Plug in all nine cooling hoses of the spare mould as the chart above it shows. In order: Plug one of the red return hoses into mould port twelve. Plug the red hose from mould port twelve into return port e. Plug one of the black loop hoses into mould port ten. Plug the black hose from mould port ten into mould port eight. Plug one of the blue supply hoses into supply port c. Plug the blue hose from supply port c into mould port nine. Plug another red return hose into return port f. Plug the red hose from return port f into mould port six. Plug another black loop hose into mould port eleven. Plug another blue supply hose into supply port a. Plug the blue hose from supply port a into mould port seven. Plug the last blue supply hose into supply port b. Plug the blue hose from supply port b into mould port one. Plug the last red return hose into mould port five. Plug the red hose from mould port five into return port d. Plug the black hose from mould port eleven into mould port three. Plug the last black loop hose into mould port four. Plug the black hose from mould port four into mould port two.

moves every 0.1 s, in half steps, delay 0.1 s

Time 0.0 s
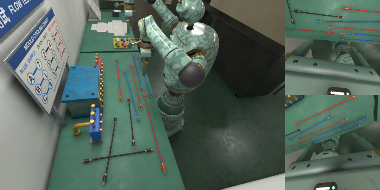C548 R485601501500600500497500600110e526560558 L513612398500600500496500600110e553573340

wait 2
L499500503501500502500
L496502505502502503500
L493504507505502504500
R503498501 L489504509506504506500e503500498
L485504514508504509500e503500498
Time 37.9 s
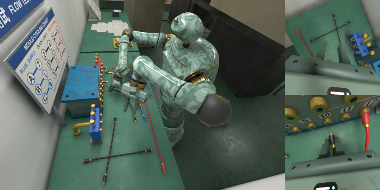C548 R454687424454589492482500598017e485610494 L497628332478588458411500546034e559574303

R500498500500500500500
hold
hold
R490500499500498500500
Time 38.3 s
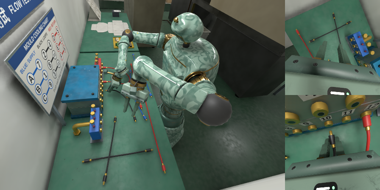C548 R453687423454588492482500598017e485610494 L497628332478588458411500546034e559574303

R481498495
R476498496
R478498495
R478500495
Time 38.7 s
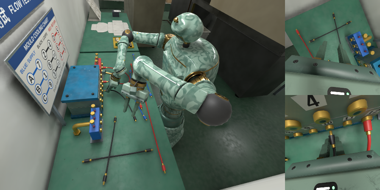C548 R450687423454589491481500598017e484611493 L497628332478588458411500546034e559574303

R476500496
R471502495500498500500
R471502495
R471502495
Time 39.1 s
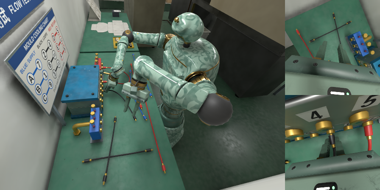C548 R447687422456589492481500598017e484611492 L498628332478588458411500546034e559574303

hold
hold
hold
R485502498
R492502498
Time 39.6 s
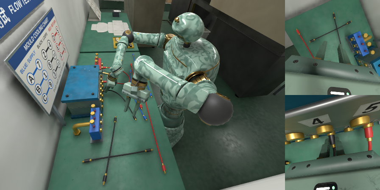C548 R446687422456590492481500598017e484611491 L498628332478588458411500546034e559574303

R498502501
R503502501
R506502501498500501500
hold
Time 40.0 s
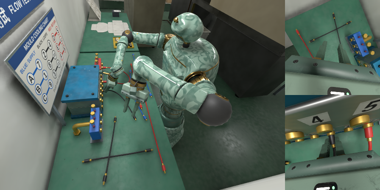C548 R446687422455589491481500598017e484611492 L497628332478588458411500546034e559574303

hold
R503502501499500498514 L504516514500492500500
L505536527500484500500
R498500501 L506554541500474500500
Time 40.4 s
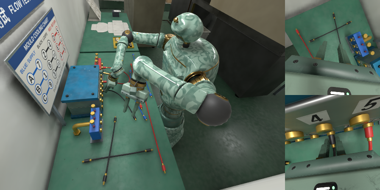C548 R447687422455589491481500598031e484611492 L497629333479588458410500544034e558574303

R497498499 L509568549500468500500
L512574554500464500500
R504492500 L513576555500464500500
R514476503 L510574555502466499500
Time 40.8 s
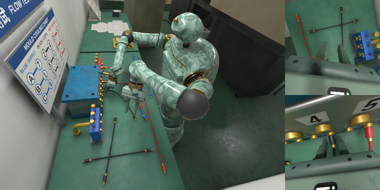C548 R446687422455589491481501598031e484611492 L499643342489588454403500524034e544577310

R522456510501500502503 L510576555503466501500
R525440525502504499500 L511574556501464502500
R522430543502508499500 L513574555500464500500
R512430565500514500500 L510572555502466499500
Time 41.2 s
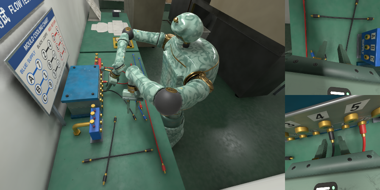C548 R450679424455589491482500598034e485605496 L501659354501588453400500498034e529586318

R504436582500518500500 L510572555503466501500
R500438592502522499500 L510574555501464502500
R500438592502522499500 L512572554501466502500
R500438592502522499500 L510562546501472502500
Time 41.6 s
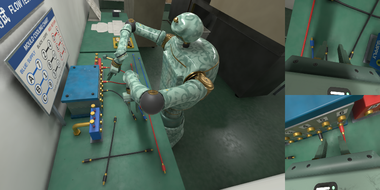C548 R451665440454589496493501600034e490596509 L503674365513588454404500472034e518599327

R501440589502520499500 L507546534503478501500
R501448574503518501500 L504524518502488499500e494534509
R502460556503514501500
R500478531
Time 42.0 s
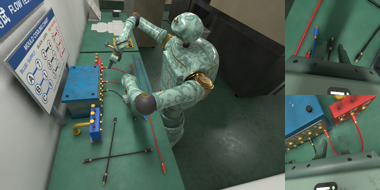C548 R452653457454589503507500600034e497590523 L504684373520588457410500457034e515610332

R500492512
R500498504500502500500 L500500500
hold
hold
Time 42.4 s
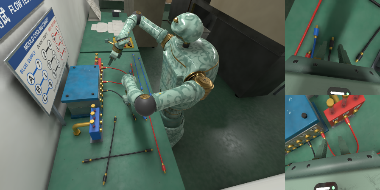C548 R452651461454589505511500599034e499589525 L504685373520588458410500457034e515610332

hold
hold
L502522496
L503544493499498503500
L505550492
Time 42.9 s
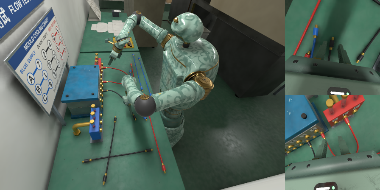C548 R452651461454589505511500599034e499588525 L505688372520588458410500457034e515611332

L503544493500498500500
L502540496
L500534500
L501520502501500502500
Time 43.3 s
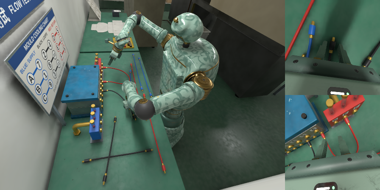C548 R452651461454589505511500599034e499589525 L505697371521588458410500456034e515618332

hold
L502500499501500502466
L502500499500500500500
L500500500
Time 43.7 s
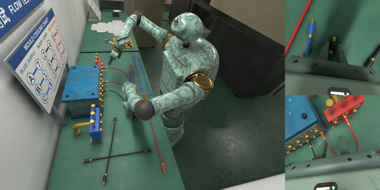C548 R452651461454589505511500599034e499589525 L505699371520588458410500456017e515619332

hold
hold
hold
L500488500500510500500
L500474500500520500500
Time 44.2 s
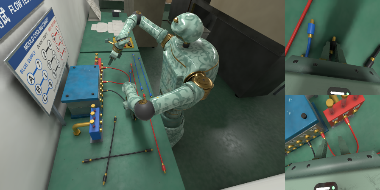C548 R452651461454589505511500599034e499589525 L505699371520588458410500457017e515619332

L498462501500530500500
L497458502500536500500
L488462507500540500500
L481468514500540500500
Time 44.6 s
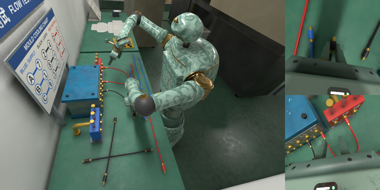C548 R452651461454589505511500599034e499589525 L504691372510589455402500478017e514612333

L470478521498540501500
L464484525498540501500
L462488526500538500500
L460488527500538500500
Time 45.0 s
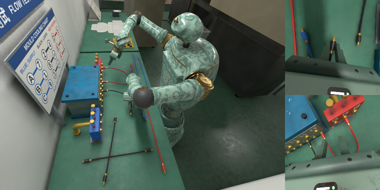C548 R452651461454589505511500599034e499589525 L497687376496588453400499508017e512606338

L459490528500540500500
L459490528500540500500e496490517
L460490527501540502500
L459490528501540502500
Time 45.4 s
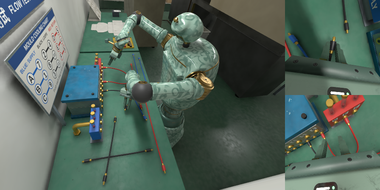C548 R452650461454589505511500599034e499588525 L489685382483588456407500536017e511602343

R502500499 L459490528500540500500
L459488528500540500500
L460488527501540502500
L460490527501540502500
